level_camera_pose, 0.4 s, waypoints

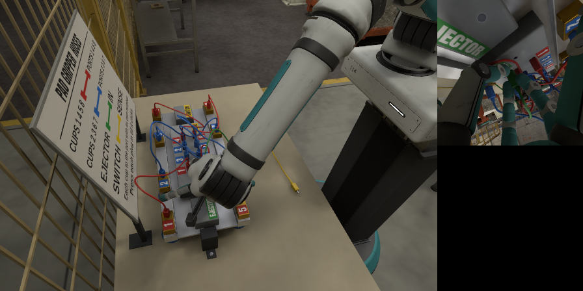R -27 545 407, -16 77 62, -15 -64 75, 14, tips 0 -14 146, 112 -36 130, 11 11 147, -11 11 147, -113 -37 129. Base. Camera 668, 1 73 69, 100 -1 0
R493636352484577562485436575014t500500500i500500500m500500500r500500500l500500500 B500500500

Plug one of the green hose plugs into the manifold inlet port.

R491636351484577562485436575022i502500498m463495480r537494479
